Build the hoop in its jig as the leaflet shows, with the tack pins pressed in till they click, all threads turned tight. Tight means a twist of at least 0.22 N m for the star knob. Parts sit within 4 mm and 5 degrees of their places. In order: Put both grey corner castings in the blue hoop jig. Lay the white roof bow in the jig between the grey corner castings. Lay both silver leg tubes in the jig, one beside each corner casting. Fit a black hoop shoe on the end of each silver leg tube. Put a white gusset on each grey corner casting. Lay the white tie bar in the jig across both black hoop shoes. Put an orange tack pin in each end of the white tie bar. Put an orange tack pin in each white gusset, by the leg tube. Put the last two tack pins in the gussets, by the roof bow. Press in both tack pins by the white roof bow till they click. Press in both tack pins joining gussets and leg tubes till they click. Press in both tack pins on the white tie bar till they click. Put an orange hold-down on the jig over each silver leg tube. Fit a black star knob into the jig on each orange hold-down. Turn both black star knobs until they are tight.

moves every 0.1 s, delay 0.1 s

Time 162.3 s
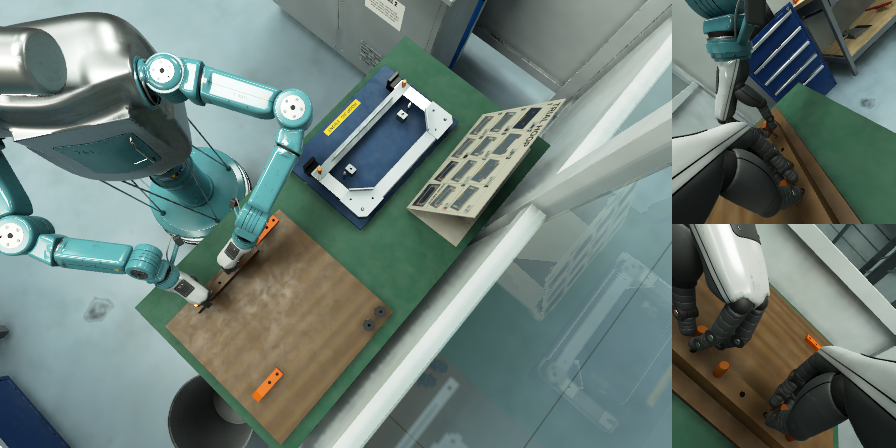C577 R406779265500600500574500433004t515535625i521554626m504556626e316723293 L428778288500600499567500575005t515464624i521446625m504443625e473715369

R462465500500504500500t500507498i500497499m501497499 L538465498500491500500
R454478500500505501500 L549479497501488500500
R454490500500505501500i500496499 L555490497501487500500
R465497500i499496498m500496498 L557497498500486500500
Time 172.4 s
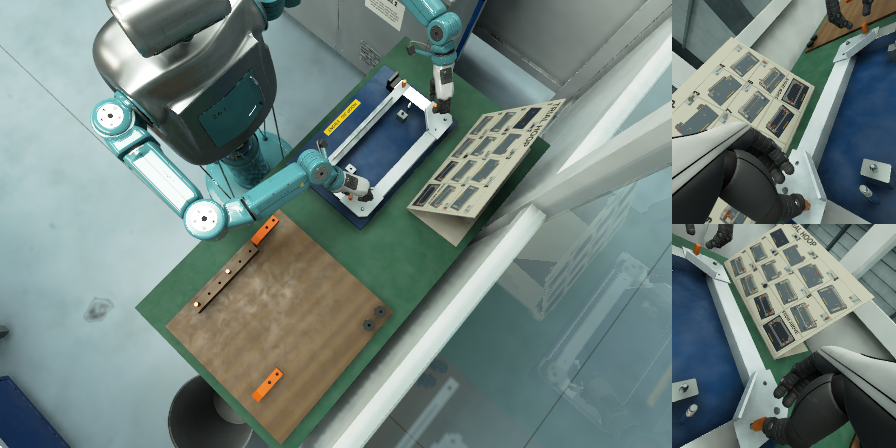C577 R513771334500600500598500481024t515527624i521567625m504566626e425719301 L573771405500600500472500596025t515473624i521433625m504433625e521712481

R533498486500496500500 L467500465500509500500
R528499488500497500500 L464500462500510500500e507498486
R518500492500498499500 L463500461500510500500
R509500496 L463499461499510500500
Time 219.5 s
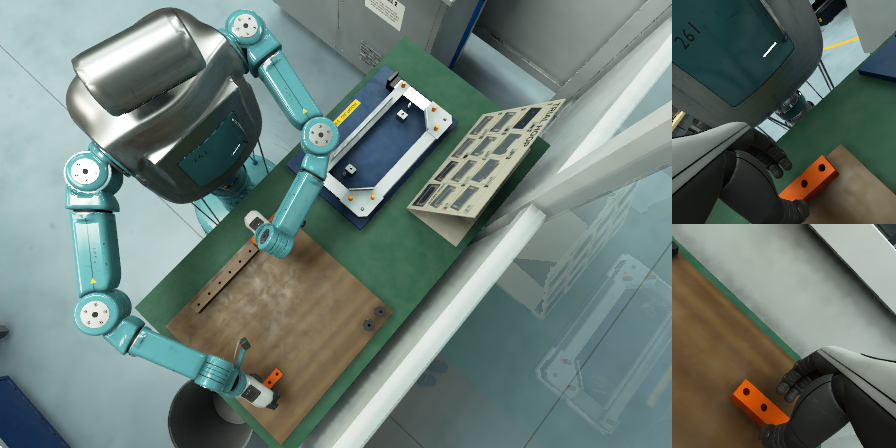C577 R450788201500600500573500432039t515520624i521574625m504574625e370722251 L444788312500600500576500435039t515480624i521426625m504426625e488727356

R500510500 L500511500
R500505500
hold
hold
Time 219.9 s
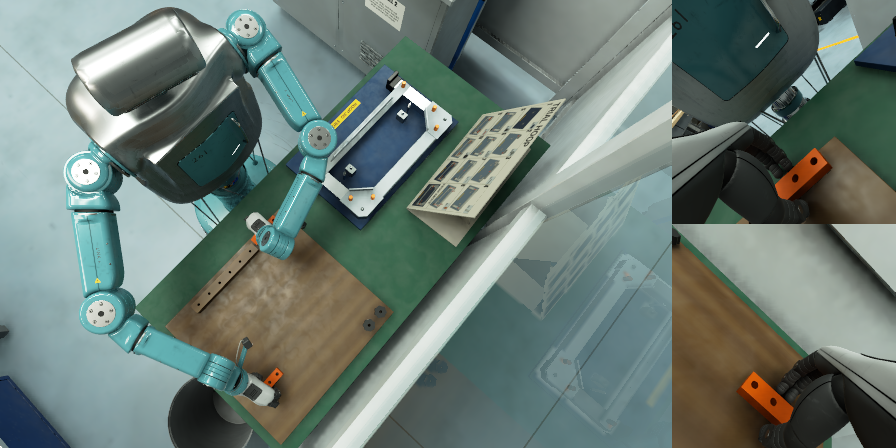C577 R450792201500600500573500432039t515520624i521574625m504574625e371724252 L444792312500600499576499435039t515480624i521426625m504426625e486731357

Rt500503500i500498500m500498500 Lt500498500i500502500m500502500
Rt500508500i500492500m500492500 Lt500492500i500508500m500508500
Rt500512500i500489500m500488500 Lt500489500i500511500m500511500
Rt500511500i500488500m500488500 Lt500489500i500512500m500511500
Rt500502499i500499499m500500499 Lt500498500i500502500m500501500
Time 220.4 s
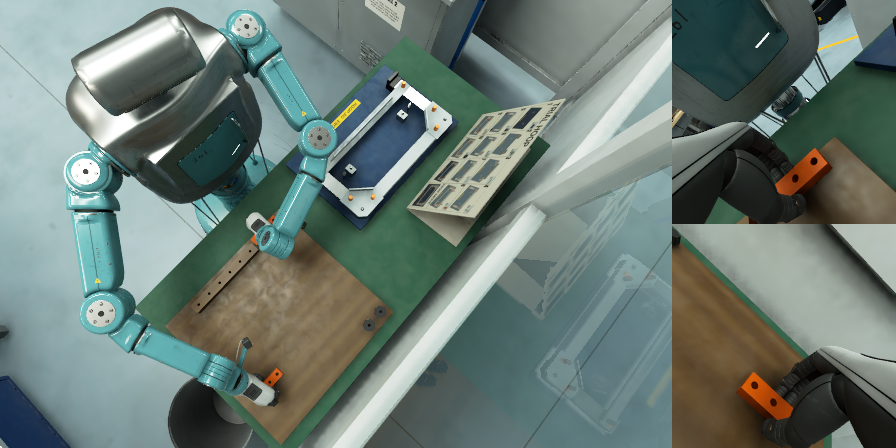C577 R450792201500600500573500432023t515528625i521565626m504565626e371724252 L444792312500600499576499435023t515472625i521435626m504434626e487731357

Rt501511496i500495498m500499498 Lt501490497i499506498m500502499
Rt502522492i499489495m500496497 L500501500t502479493i499512495m500505497
Rt502525491i499486495m500493497 Lt502475491i499516494m500507497
Rt502524492i499484495m501491497 L500499500
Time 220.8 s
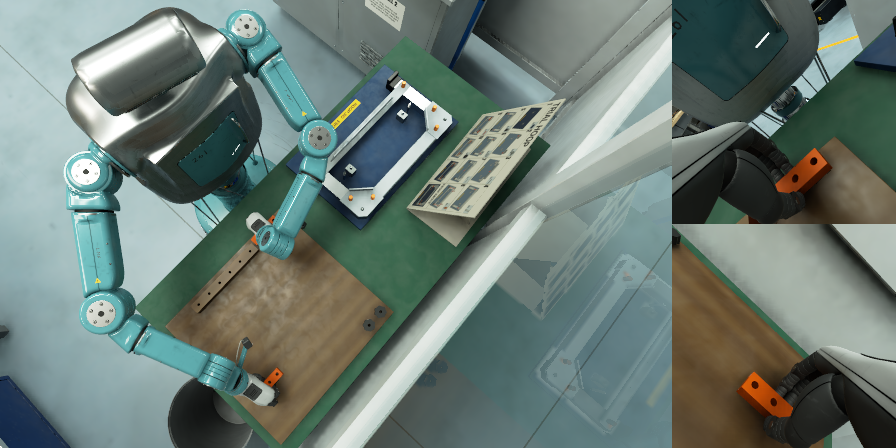C577 R450792201500600500573500432021t515530623i521565625m504566625e371724252 L444792312500600499576499435021t515471624i521435625m504435625e487731357

L500493500t502475491i500518494m501509497
R500498500i500484495 L500485501500499500500
R501493502t503524491 L503471503500497500500
R502484506500501500500 L508459505500494501500
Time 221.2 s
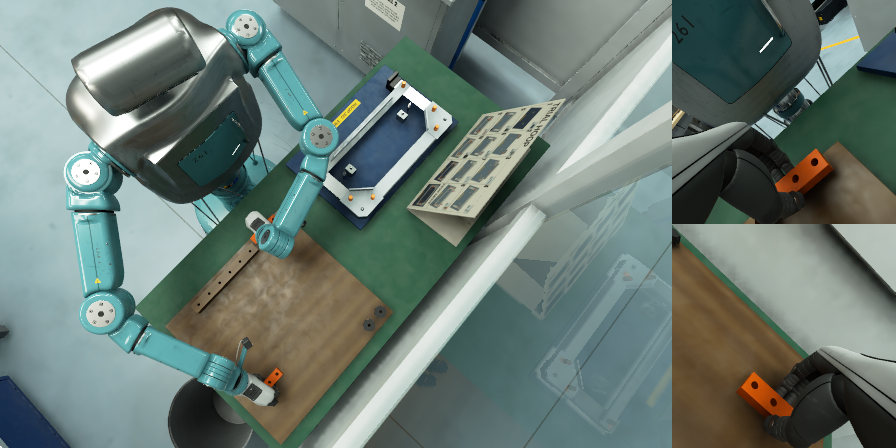C577 R450792201500600500573500432020t515530624i521565625m505566625e371724252 L444788312500600499576499435020t515471624i522436625m505435625e488730357

R506471516 L515458509500489501500
R510461528e491480496 L521465512500484500500e530483523
R513460537500501500500 L525478514501481500500t504474490i498517494e530488528
R515466544 L525489515501481500500e527495531
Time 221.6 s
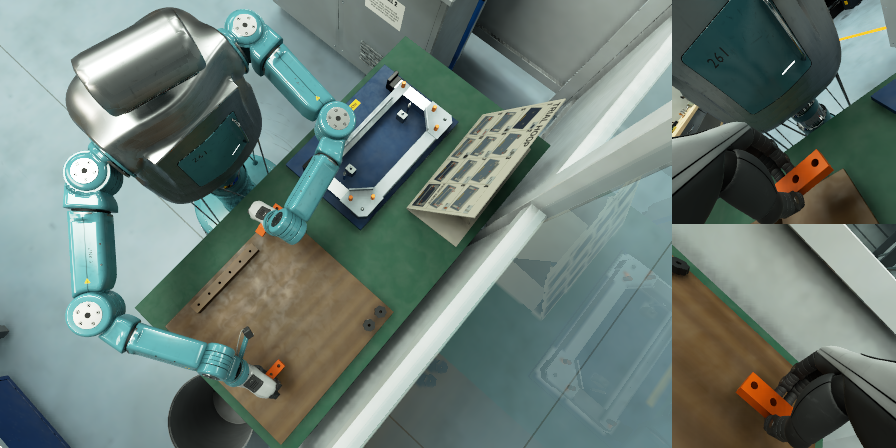C577 R453779210500600500573500431020t515530624i522565625m505566625e368719250 L451772316500600499587499451020t515471624i522436625m505435625e498723364

R517477549500502501500 L525497515500481500500e524500534
R519486553 L526499515500481500500e522500535
R520494555500501500500 L526500515500480501500e520500536
R519499555501502500500 L526499515500480501500
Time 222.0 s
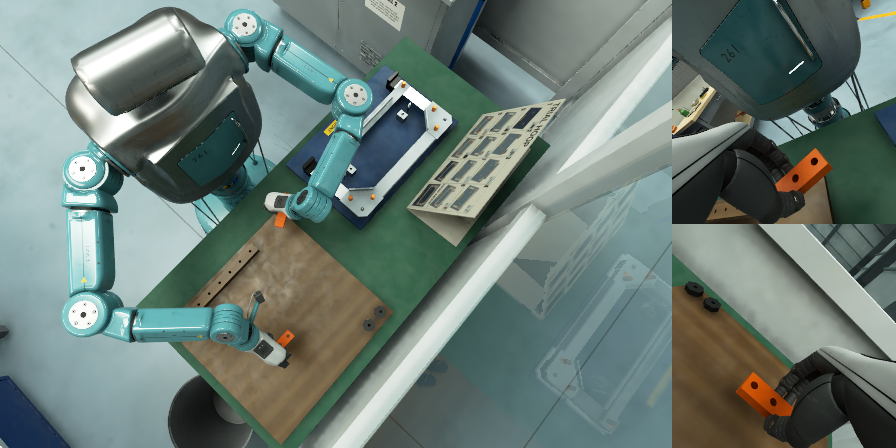C577 R462771234500600499571500429020t515530624i522565625m505566625e371715250 L464771324500600499598500481020t516470624i521435625m505435625e511722382

R519500555501502500500 L526499515500481500500
R519499555 L525500515501481500500
R520499555500501500500 L525500515501481500500
R520499555500502500500e536502510 L526499515500481500500
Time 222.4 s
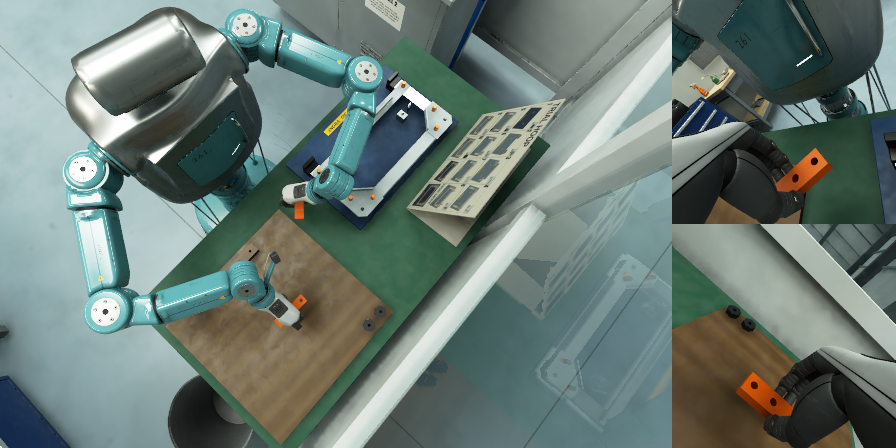C577 R469771254500600500569500428020t515530624i522565625m505566625e379717251 L473771329500600500600500507020t516470624i521435625m505435625e515722393

R519499555500502500500e539501513 L526499515500481500500
R519499555e539502516 L526499515500480500500
R519499554500501501500e541504520 L525499515500480500500
R519499554501502500500e541504524 L525499515500481500500
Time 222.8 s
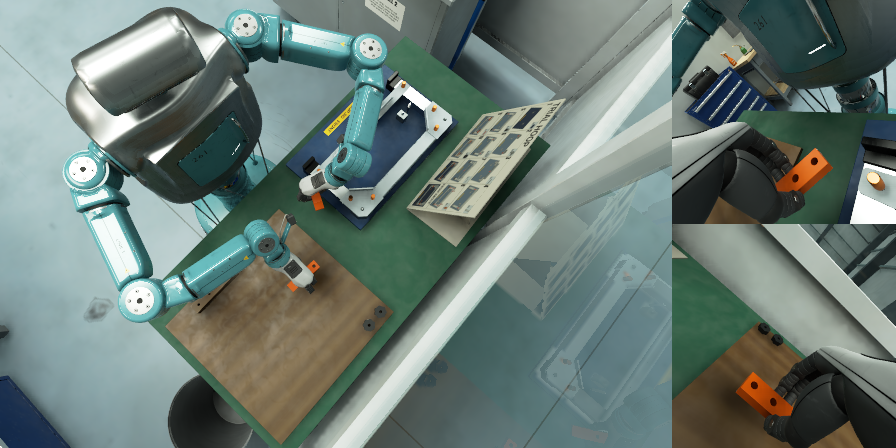C577 R477771278500600500567500426020t515530624i522565625m505566625e395718257 L485771336500600500594500535020t516470624i521435625m505435625e518721409

R519499555501502500500e541504527 L526499515500481500500
R519499555500502500500e540504531 L526499515500481500500
R519500555e539504535 L525500515500481500500
R519499554500501500500e536503538 L525499515500480500500
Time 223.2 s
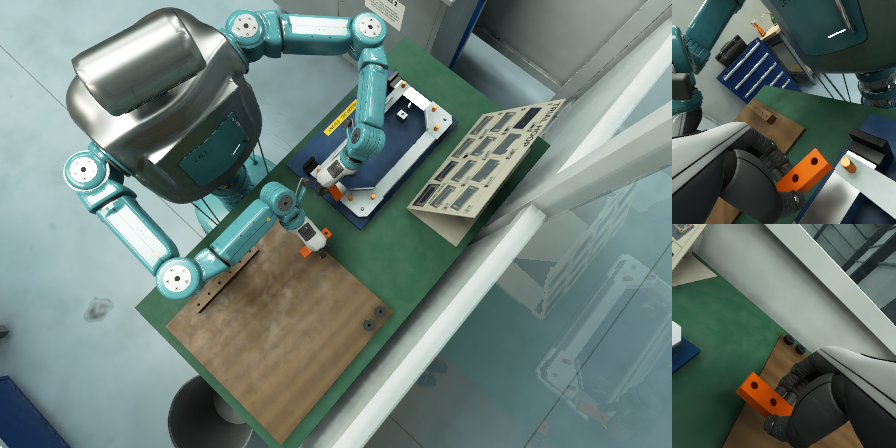C577 R485771301500600500565500424020t515530624i522565625m505566625e413720269 L496771342500600500580500560020t516470624i521435625m505435625e518719423

R517500551500501500500e532503539 L525499515500480500500
R515499546500502500500e527502538 L526499515500481499500
R511499533e518501529 L526499515500481499500
R507499520e510500517 L525499515500481500500
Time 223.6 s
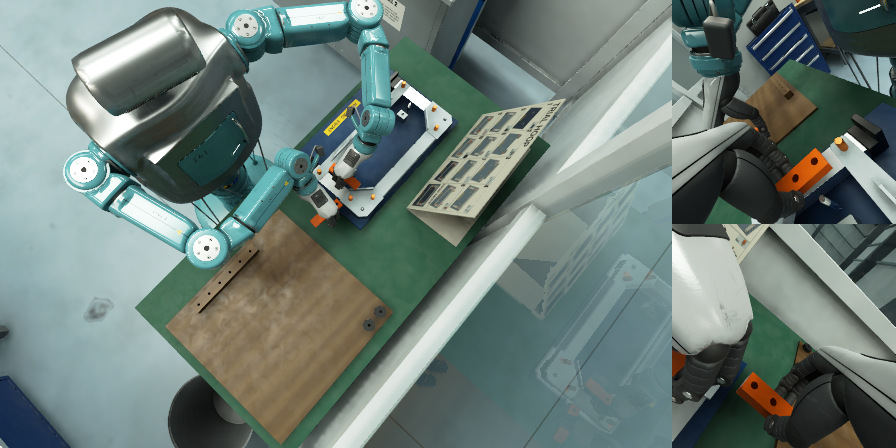C577 R493771323499600500563500423020t515530624i522565625m505566625e428721288 L508771349501600500556500583020t516470624i521435625m505435625e515717438

R503499509500500499500e504499507 L525499514500480500500
L526499514500480500500
Rt504523491 L526499515500481500500
L525499515500481499500
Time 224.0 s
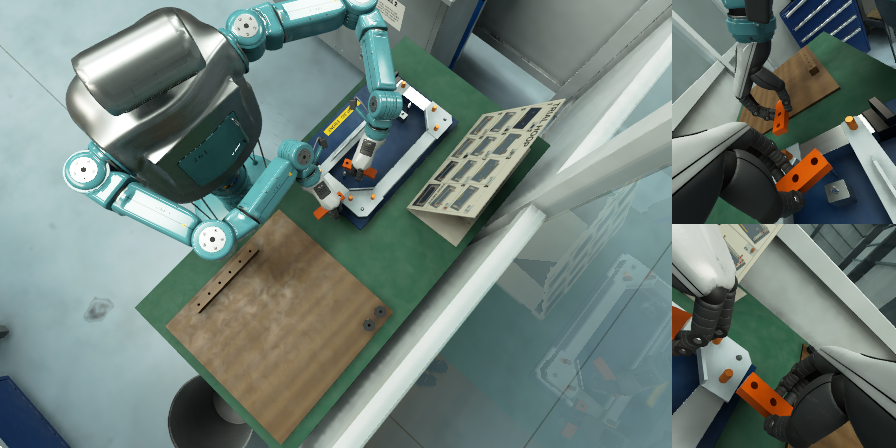C577 R493771326500600500563500422020t515530624i522565625m505566625e429721290 L518771355500600500533500594020t516470624i521435625m505435625e513715445

L525499515500481500500
L525499515500480500500
L526500515500480500500
L525499515500481499500
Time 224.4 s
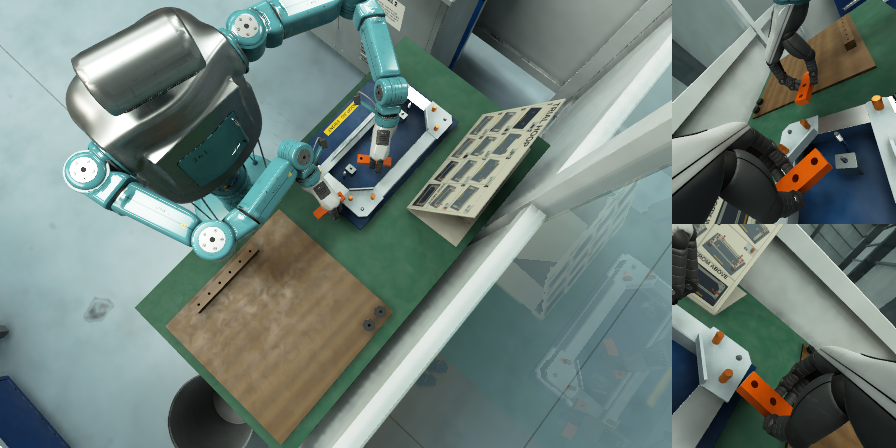C577 R493771326500600500563500423020t516530623i522565625m505565625e429721290 L529771361500600500505500600020t516470624i521435625m505435625e509713451

L526499515500481499500
L526499515500480500500
L526499515500480500500
L525499515500481500500
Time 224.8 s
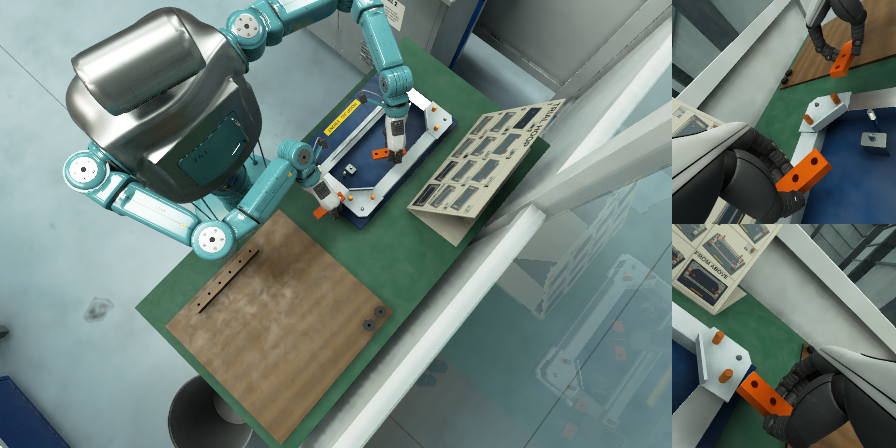C577 R493771326500600500563500423020t516530623i522565625m505565625e429721290 L540771368500600500476500597020t516470624i521435625m505435625e507712456

L525499515500481499500
L525499515500481499500
L524499514500482500500
L522499512500483500500
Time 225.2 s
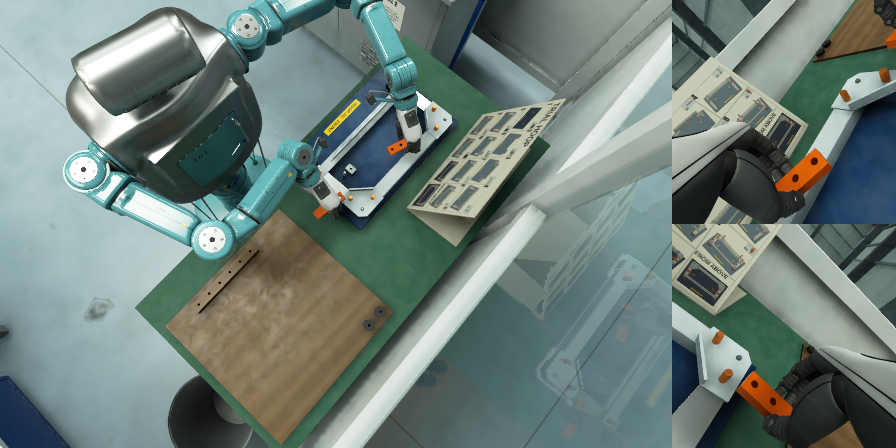C577 R493771326500600500563500423020t516530623i522565625m505565625e429721290 L551771374500600500450500586020t516470624i521435625m505435625e505711458

L516499509500488500500
L509499505500493499500
L504499503
L501498501500499500500
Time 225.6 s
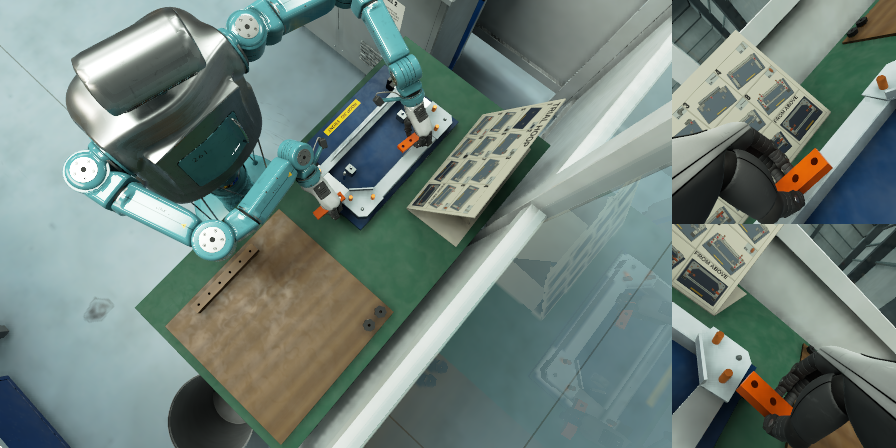C577 R493771326500600500563500423020t516530623i522565625m505565625e429721290 L557771378500600500437500577020t516470624i521435625m505435625e505711458

hold
L499499499
hold
B499501501
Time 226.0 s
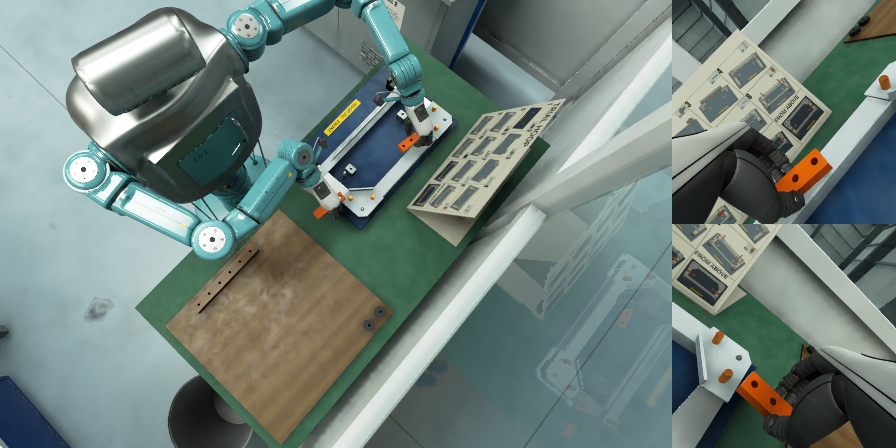C577 R493771326500600500563500423020t516530623i522565625m505565625e429721290 L557771378500600500436500577020t516470624i521435625m505435625e505711458

Rt502523492i499483494 B497507511
L500499501 B494515528
B491522541
B490524543
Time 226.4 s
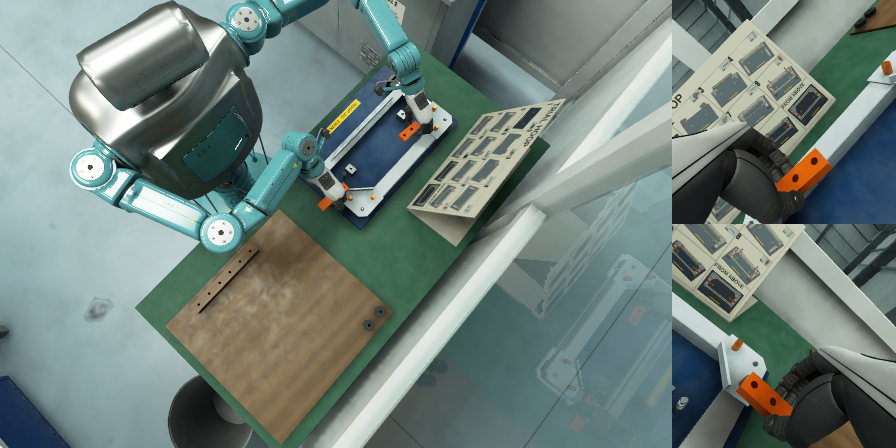C577 R498771336500600500568500426020t516530624i522565625m505565625e434721295 L558771391500600500432500573020t516470624i521435625m505435625e503711466

L499499500500500500500 B492519534
B496509516
L499498497
hold
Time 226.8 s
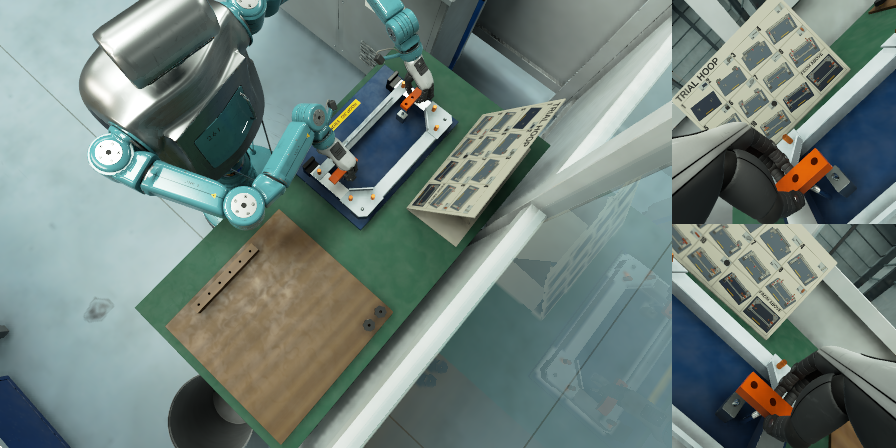C577 R504771353500600499573500432020t516530624i522565625m505565625e445721308 L559771413500600500426500567020t516470624i521435625m505435625e497711485

hold
hold
hold
hold
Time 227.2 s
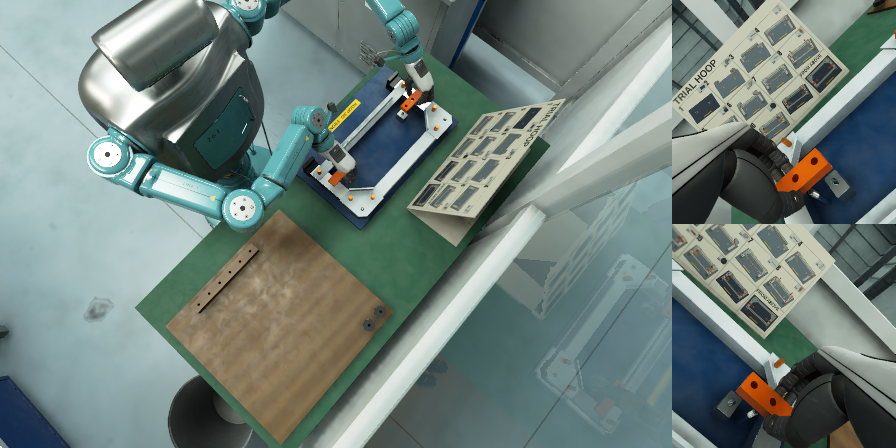C577 R503771352500600500573500432020t516530624i522565625m505565625e445721307 L559771412500600500426500568020t516470624i521435625m505435625e497711484

R500504500 L499504502
R499508502500499500500 L499508505500499500500
R499507502 L499506505
hold
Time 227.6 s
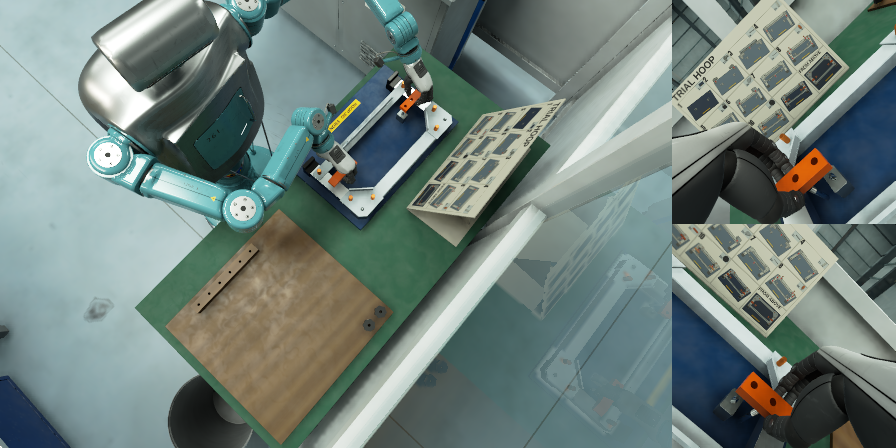C577 R503773352500600500574500432020t516530624i522565625m505565625e444722307 L559773413500600500426500567020t516470624i521435625m505435625e497712485

hold
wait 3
R500499499 L500499499
hold
L500499499
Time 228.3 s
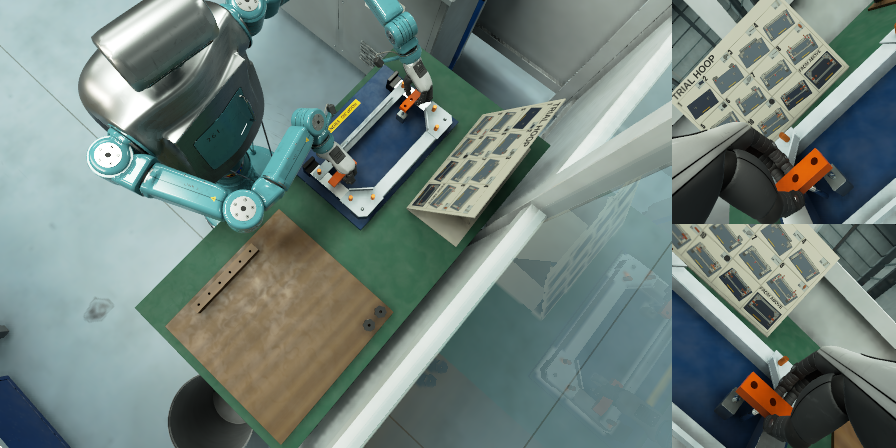C577 R503773352500600500574500433020t516530624i522565625m505565625e444722308 L559773413500600500426500567020t516470624i521435625m505435625e497712485

hold
hold
R500501500 L499502500
R500505500500501500500 L500506501
R500509500 L500510501
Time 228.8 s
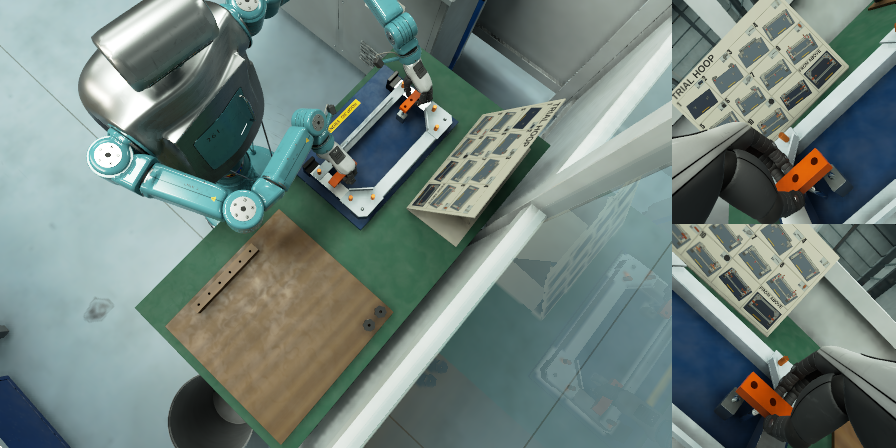C577 R503775352500600500573500432020t516530624i522565625m505565625e444723308 L559775413500600500426500567020t516470624i521435625m505435625e497712485

R500511500 L500512501
R499510500 L500510500
R499508500 L500507500
hold
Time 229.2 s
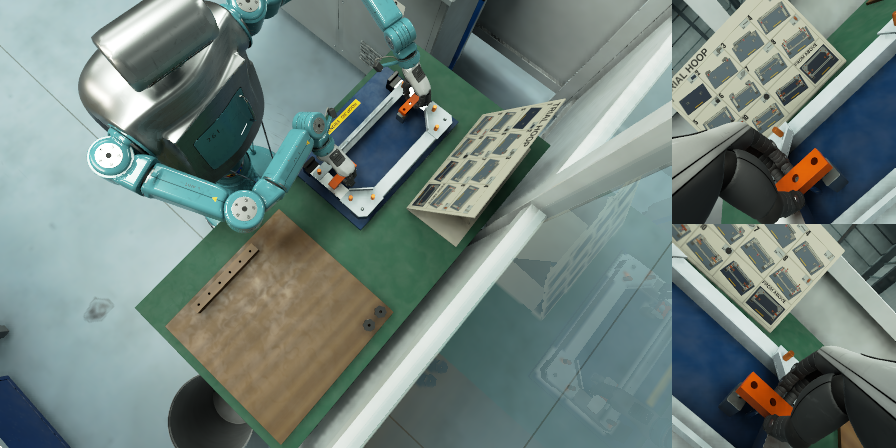C577 R503779352500600500573500432020t516530624i522565625m505565625e444725308 L559779413500600500426500567020t516470624i521435625m505435625e497713484

hold
hold
R500503500 L499503500
R500507500 L499506500
R499508500 L500508500
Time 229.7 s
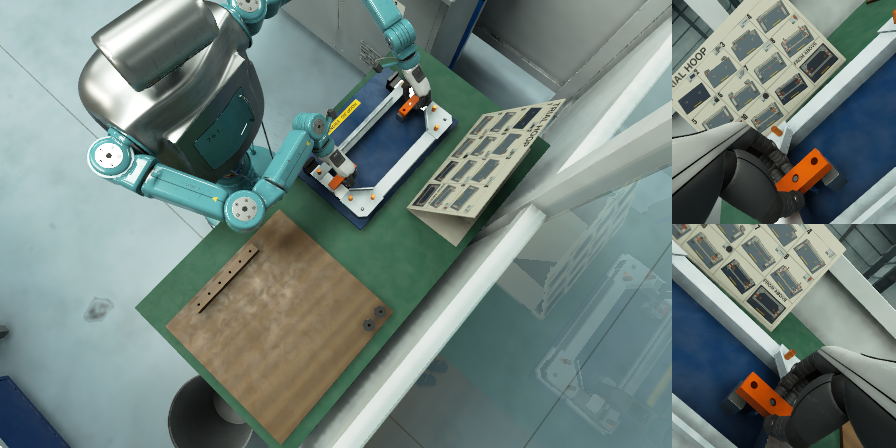C577 R503780352500600500573500432020t516530624i522565625m505565625e444726308 L559780413500600500426500567020t516470624i521435625m505435625e497713484

R499507500 L500507500
L499504500
R500501499
L500500500
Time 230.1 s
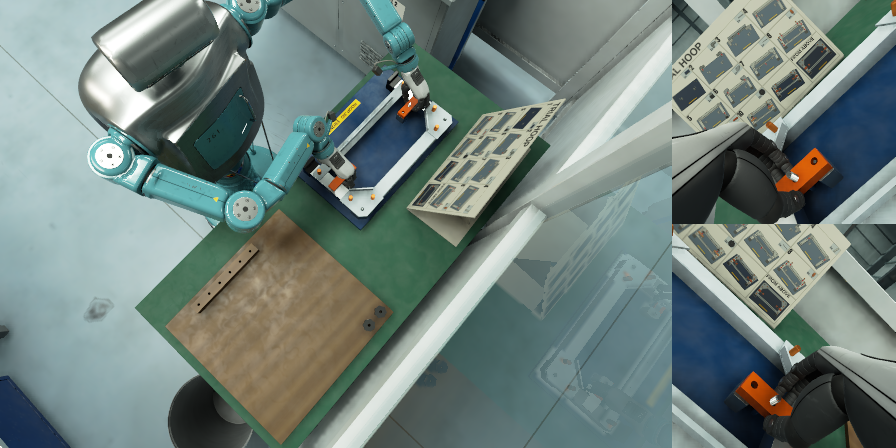C577 R503783352500600500573500432020t516530624i522565625m505565625e443728309 L559783413500600500426500567020t516470624i521435625m505435625e498714484

Lt502475491m499510496
R499500500t502518494i498488496m500493497 L500501499t502481494i500513496m499507497
Rt501506499i499496499m500498499 Lt500493498i500505499m500502499
Rt500499500i500501500m500501500 Lt500501500i500499500m501499500
R500500499t500499500i501501500m500502500 Lt500501500i500499500m501498500
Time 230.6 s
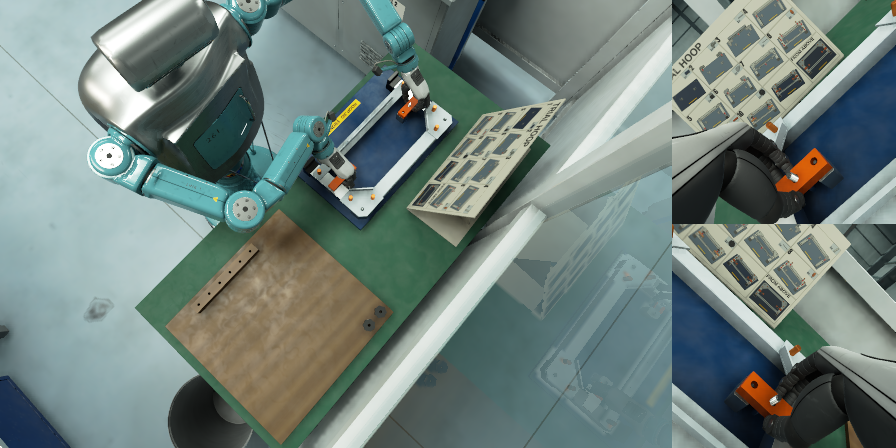C577 R503783352500600500573500432021t516529624i521565625m505565625e443728309 L559783413500600500426500567021t516471624i522435625m504435625e498714484

Rt500499500i501502500m500502500 Lt500501500i500498500m501498500
Rt499498500i500502500m500503500 Lt500501500i500498500m500497500
Rt499497499i500504500m500503500 L500500500t500505500i500495500m500495500
Rt499497499i500502500 Lt500505500i500496500m500497500
hold
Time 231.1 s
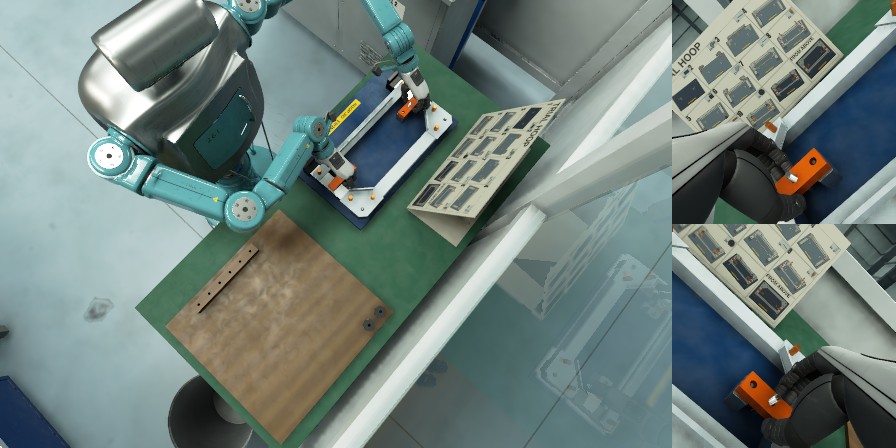C577 R503783352500600500573500432028t516526624i522568625m505569625e443728308 L559783413500600500426500567028t515474624i521432626m505431625e498714484

Rt500499500 Lt500501500
R500499500m500502500 L500499500
R500495500 L500495500m499500500
R500489500 L500489500
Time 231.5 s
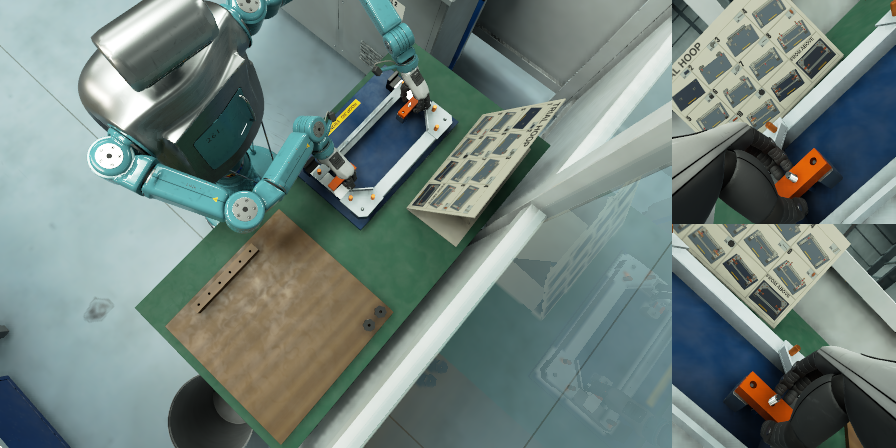C577 R503783352500600500573500432031t516523623i522569625m505570625e443728309 L559783413500600500426500567033t515478624i521429626m505429625e498714484

R500481500t500499500 L500480500
R500475500t500496500i499504500m500504500 L500474500t500503500i500497500m500497500
R500478500t500492501i499509501m499508501 L500478501t500508500i500492500m500492500
R500485500i499508500 L500485500
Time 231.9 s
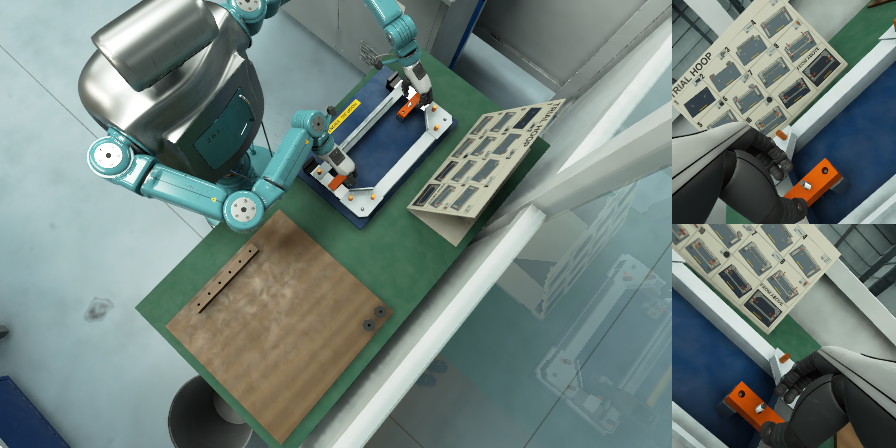C577 R503773352500600500573500432039t515520624i522573625m505574625e444724308 L559773413500600500426500567039t515480624i521426626m504426625e497712485

R500493500t500495501 L500494500t500505500
Ri500502500
Ri500501500
hold
B500499499
B501495492
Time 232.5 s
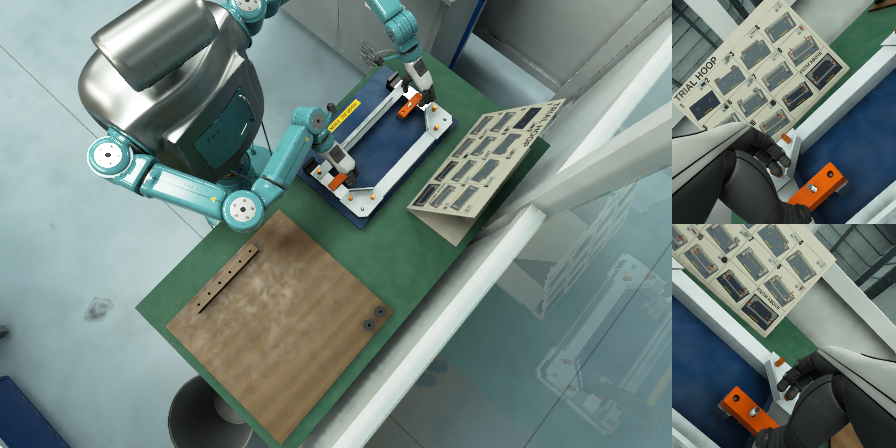C577 R503772352500600500573500432049t515515625i521579625m504579626e444723307 L559772413500600500426500567049t515485624i521421626m504421625e496712485

B503486478
L499499498500501500500 B504476463
R499500497 B505468450
L499499498500500500500 B506462440
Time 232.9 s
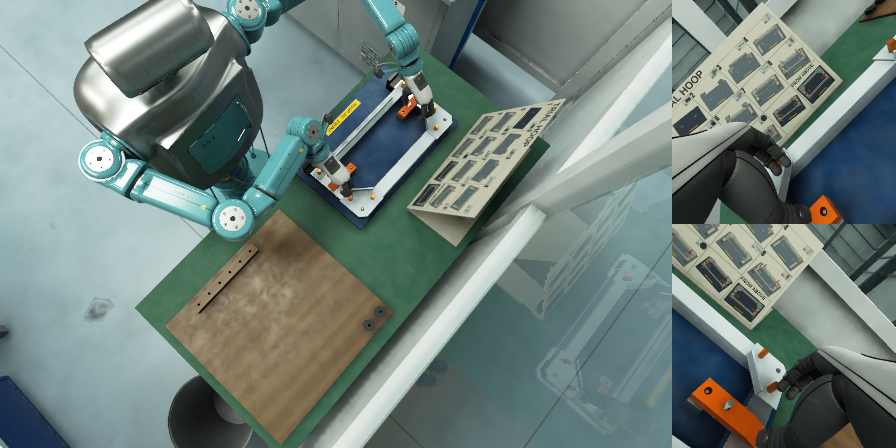C577 R498772340500600500569500427049t515515625i521579625m504579626e436723299 L558772398500600500431500572049t515485624i521421626m504421625e500712473

B506459434
B506457432
B506458434
B506462439
